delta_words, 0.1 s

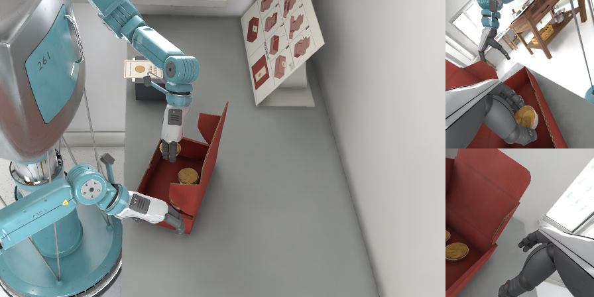R -33 1040 573, 20 97 13, 96 -17 -23, 84, tips 15 -3 125, 21 97 125, 4 96 125. L -23 1084 814, -1 100 0, 1 0 100, 41, tips 15 -9 125, 21 -65 126, 4 -65 125. Base. Camera 1956, 9 79 61, 99 -11 0

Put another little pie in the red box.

R right 0 tipaway 0 close 1t500501500m500500500 L left 1 down 45 near 10 tipaway 0 close 15t500493500i500504499m500502499 B500500500
